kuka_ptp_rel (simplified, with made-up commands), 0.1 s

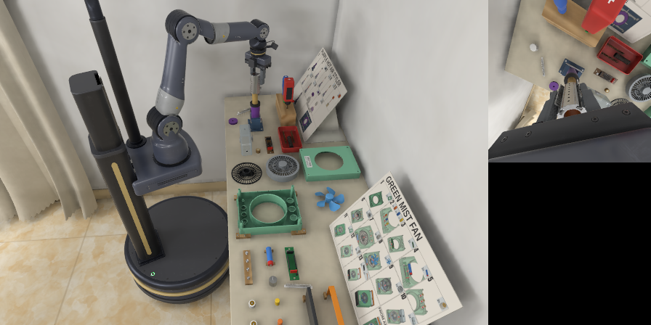R joints -10 27 74 1 80 -13, 515 85 1002, -1 1 -100, 39 -92 -1, 42. Torso joints 425. Base. Camera -98 -1128 1764, 29 67 -68, 90 -43 -3

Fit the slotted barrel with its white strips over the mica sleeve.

PTP_REL {A1 0.00, A2 0.48, A3 1.21, A4 0.01, A5 -1.70, A6 -0.02}
GRIP(36.5)
